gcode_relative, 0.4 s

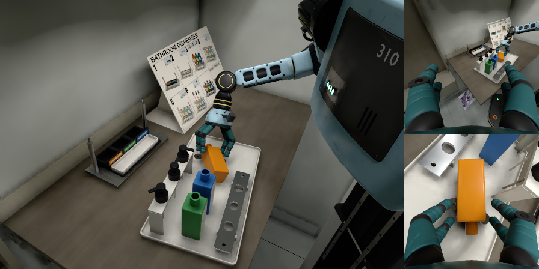R 260 -322 912, 19 56 -80, 94 13 32, 68, tips 19 -42 131, 19 42 131, -19 42 131, -19 -42 131. L 325 283 1238, 37 -85 -37, -92 -37 -8, 112, tips 19 66 131, 19 -66 131, -19 -66 131, -19 66 131. Base. Camera 374 332 1506, -9 -77 -63, -100 7 5

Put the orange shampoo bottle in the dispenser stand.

T1 G91 G1 X2.0 Y5.9 Z-8.5 A0.1 B0.0 C-0.4 S67.9
T2 G91 G1 X-0.5 Y0.2 Z0.1
